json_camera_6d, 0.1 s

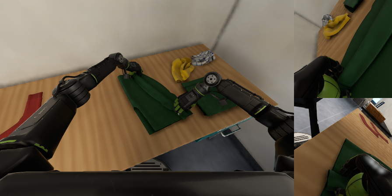R 203 75 624, 0 58 82, -92 32 -22, 33, tips 15 23 124, 21 71 125, 4 71 125, -13 71 121, -27 74 110. L -80 -153 793, -9 38 92, -91 34 -23, 32, tips 15 -23 124, 21 -71 125, 4 -71 125, -13 -71 122, -28 -73 110. Base. Head 0 54. Camera 1388, 0 -58 -81
{"right": {"position": [0.203, 0.075, 0.624], "rotation": [0.389, 0.753, -0.531, -0.921, 0.319, -0.223], "gripper": 0.033, "thumb": [0.015, 0.023, 0.124], "index": [0.021, 0.071, 0.125], "middle": [0.004, 0.071, 0.125], "ring": [-0.013, 0.071, 0.121], "little": [-0.027, 0.074, 0.110]}, "left": {"position": [-0.080, -0.153, 0.793], "rotation": [0.402, 0.859, -0.317, -0.911, 0.342, -0.230], "gripper": 0.032, "thumb": [0.015, -0.023, 0.124], "index": [0.021, -0.071, 0.125], "middle": [0.004, -0.071, 0.125], "ring": [-0.013, -0.071, 0.122], "little": [-0.028, -0.073, 0.110]}, "base": [0.000, 0.000, 0.000], "head": [-0.001, 0.948]}

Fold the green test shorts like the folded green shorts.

{"right": {"position": [0.206, 0.075, 0.625], "rotation": [0.388, 0.753, -0.531, -0.922, 0.319, -0.221], "gripper": 0.040, "thumb": [0.015, 0.019, 0.124], "index": [0.021, 0.074, 0.125], "middle": [0.004, 0.074, 0.125], "ring": [-0.013, 0.075, 0.121], "little": [-0.027, 0.077, 0.110]}, "left": {"position": [-0.078, -0.153, 0.794], "rotation": [0.402, 0.859, -0.317, -0.911, 0.342, -0.229], "gripper": 0.040, "thumb": [0.015, -0.019, 0.125], "index": [0.021, -0.074, 0.125], "middle": [0.004, -0.074, 0.125], "ring": [-0.013, -0.075, 0.122], "little": [-0.027, -0.077, 0.109]}, "base": [0.000, 0.000, 0.000], "head": [-0.001, 0.948]}
